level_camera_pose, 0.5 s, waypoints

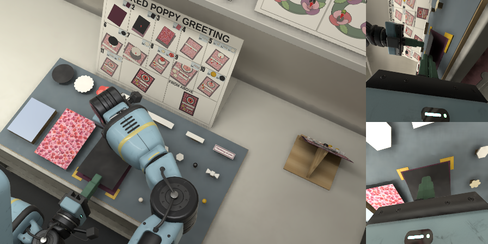R -178 1066 440, 1 100 0, 88 -1 -47, 0. L -237 1072 318, 48 14 87, -7 99 -12, 0. Base. Camera 1107, 0 91 42, 100 0 0
R455766360501600500588499453000 L441768329548514587493599488000 B500500500

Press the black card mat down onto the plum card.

R456772361501600500588499453000 L441768329548514587493599488001
